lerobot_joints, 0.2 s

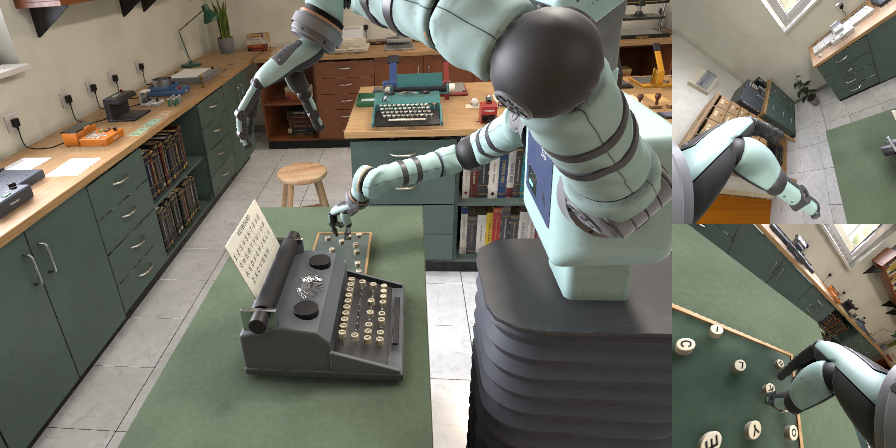R joints 21 54 -28 94 45 -80 88, 498 -404 38, 0 0 -100, 85 -52 0, 11, tips 13 23 105, 13 56 106, 6 37 62. L joints 138 72 -99 97 134 -115 115, 469 239 545, 0 0 -100, -87 -50 0, 81, tips 13 10 103, 18 -89 104, 3 -90 105. Torso joints 321. Base. Camera 306 888 746, 14 -88 -46, -99 -12 -7
{"right_j1.pos": 21.4, "right_j2.pos": 53.5, "right_j3.pos": -28.1, "right_j4.pos": 93.9, "right_j5.pos": 45.4, "right_j6.pos": -79.9, "right_j7.pos": 87.6, "right_grip.pos": 14, "right_thumb_x.pos": 12.8, "right_thumb_y.pos": 22.8, "right_thumb_z.pos": 104.9, "right_index_x.pos": 12.9, "right_index_y.pos": 56.0, "right_index_z.pos": 105.5, "right_middle_x.pos": 5.6, "right_middle_y.pos": 37.1, "right_middle_z.pos": 62.5, "left_j1.pos": 138.0, "left_j2.pos": 71.8, "left_j3.pos": -98.9, "left_j4.pos": 97.3, "left_j5.pos": 133.6, "left_j6.pos": -114.8, "left_j7.pos": 115.0, "left_grip.pos": 100, "left_thumb_x.pos": 12.7, "left_thumb_y.pos": 10.3, "left_thumb_z.pos": 103.3, "left_index_x.pos": 17.8, "left_index_y.pos": -89.0, "left_index_z.pos": 104.3, "left_middle_x.pos": 3.4, "left_middle_y.pos": -89.5, "left_middle_z.pos": 105.3, "t1.pos": 321.0, "forward.pos": 0.0, "left.pos": 0.0, "turn_left.pos": 0.0}

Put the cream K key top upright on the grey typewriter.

{"right_j1.pos": 21.2, "right_j2.pos": 52.5, "right_j3.pos": -28.7, "right_j4.pos": 92.1, "right_j5.pos": 43.6, "right_j6.pos": -78.0, "right_j7.pos": 87.1, "right_grip.pos": 13, "right_thumb_x.pos": 12.7, "right_thumb_y.pos": 23.0, "right_thumb_z.pos": 104.9, "right_index_x.pos": 12.7, "right_index_y.pos": 55.5, "right_index_z.pos": 105.8, "right_middle_x.pos": 5.6, "right_middle_y.pos": 36.7, "right_middle_z.pos": 61.7, "left_j1.pos": 138.0, "left_j2.pos": 71.8, "left_j3.pos": -98.9, "left_j4.pos": 97.3, "left_j5.pos": 133.6, "left_j6.pos": -114.8, "left_j7.pos": 115.0, "left_grip.pos": 100, "left_thumb_x.pos": 12.7, "left_thumb_y.pos": 10.3, "left_thumb_z.pos": 103.3, "left_index_x.pos": 17.8, "left_index_y.pos": -89.0, "left_index_z.pos": 104.3, "left_middle_x.pos": 3.4, "left_middle_y.pos": -89.5, "left_middle_z.pos": 105.3, "t1.pos": 320.9, "forward.pos": 0.1, "left.pos": 0.1, "turn_left.pos": 0.0}
